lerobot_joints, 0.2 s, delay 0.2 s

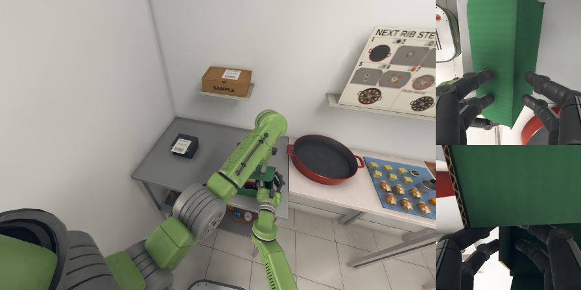R joints -20 -25 20 94 -79 -33 11, 571 -145 112, 99 -14 -4, 14 99 7, 18, tips 18 -18 146, 18 15 147, -18 16 146, -18 -17 147. L joints -31 17 71 24 42 -129 -106, 563 -71 180, 16 -1 -99, 99 -4 16, 39, tips 18 28 146, 18 -27 146, -18 -27 147, -18 27 147. Torso joints 781. Base. Camera 112 13 749, 68 12 -72, 18 -98 0
{"right_j1.pos": -20.3, "right_j2.pos": -24.6, "right_j3.pos": 20.0, "right_j4.pos": 93.5, "right_j5.pos": -79.3, "right_j6.pos": -33.1, "right_j7.pos": 11.2, "right_grip.pos": 14, "right_thumb_x.pos": 18.4, "right_thumb_y.pos": -18.4, "right_thumb_z.pos": 146.0, "right_index_x.pos": 18.4, "right_index_y.pos": 15.1, "right_index_z.pos": 146.6, "right_middle_x.pos": -18.4, "right_middle_y.pos": 16.4, "right_middle_z.pos": 146.5, "right_ring_x.pos": -18.4, "right_ring_y.pos": -16.7, "right_ring_z.pos": 146.6, "left_j1.pos": -31.1, "left_j2.pos": 16.6, "left_j3.pos": 70.7, "left_j4.pos": 23.6, "left_j5.pos": 42.0, "left_j6.pos": -129.1, "left_j7.pos": -106.2, "left_grip.pos": 31, "left_thumb_x.pos": 18.2, "left_thumb_y.pos": 27.5, "left_thumb_z.pos": 146.3, "left_index_x.pos": 18.4, "left_index_y.pos": -27.5, "left_index_z.pos": 146.0, "left_middle_x.pos": -18.4, "left_middle_y.pos": -27.1, "left_middle_z.pos": 146.6, "left_ring_x.pos": -18.4, "left_ring_y.pos": 27.1, "left_ring_z.pos": 146.9, "t1.pos": 780.9, "forward.pos": 0.0, "left.pos": 0.0, "turn_left.pos": 0.0}

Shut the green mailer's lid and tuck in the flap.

{"right_j1.pos": -19.4, "right_j2.pos": -29.9, "right_j3.pos": 19.1, "right_j4.pos": 98.4, "right_j5.pos": -83.6, "right_j6.pos": -27.9, "right_j7.pos": 10.7, "right_grip.pos": 13, "right_thumb_x.pos": 18.4, "right_thumb_y.pos": -16.2, "right_thumb_z.pos": 146.1, "right_index_x.pos": 18.4, "right_index_y.pos": 15.4, "right_index_z.pos": 146.4, "right_middle_x.pos": -18.4, "right_middle_y.pos": 17.7, "right_middle_z.pos": 146.7, "right_ring_x.pos": -18.4, "right_ring_y.pos": -16.3, "right_ring_z.pos": 146.4, "left_j1.pos": -31.2, "left_j2.pos": 16.5, "left_j3.pos": 70.7, "left_j4.pos": 23.7, "left_j5.pos": 41.8, "left_j6.pos": -129.0, "left_j7.pos": -106.2, "left_grip.pos": 31, "left_thumb_x.pos": 18.2, "left_thumb_y.pos": 27.6, "left_thumb_z.pos": 146.3, "left_index_x.pos": 18.4, "left_index_y.pos": -27.6, "left_index_z.pos": 145.9, "left_middle_x.pos": -18.4, "left_middle_y.pos": -27.3, "left_middle_z.pos": 146.4, "left_ring_x.pos": -18.4, "left_ring_y.pos": 27.1, "left_ring_z.pos": 146.9, "t1.pos": 780.9, "forward.pos": -0.1, "left.pos": -0.1, "turn_left.pos": 0.0}
